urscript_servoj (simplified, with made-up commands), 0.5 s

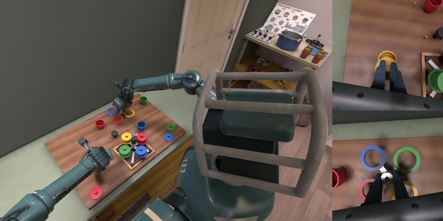R joints 98 11 -122 54 -74 52 30, 667 -101 70, 34 8 -94, 19 -98 -2, 21. L joints 106 51 -119 126 57 -60 -104, 459 175 97, 50 -8 -86, -18 -98 -1, 10. Torso joints 433. Base. Camera 5 315 849, 44 -55 -71, -71 -70 9
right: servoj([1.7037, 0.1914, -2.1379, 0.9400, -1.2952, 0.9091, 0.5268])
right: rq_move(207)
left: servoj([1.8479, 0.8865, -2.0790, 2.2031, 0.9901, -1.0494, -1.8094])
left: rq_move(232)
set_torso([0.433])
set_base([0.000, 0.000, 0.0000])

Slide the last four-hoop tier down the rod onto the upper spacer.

right: servoj([1.7661, 0.3048, -2.0521, 1.1169, -1.2658, 0.9352, 0.2117])
right: rq_move(220)
left: servoj([1.8471, 0.8862, -2.0796, 2.2029, 0.9890, -1.0489, -1.8087])
left: rq_move(255)
set_base([0.000, 0.000, 0.0001])
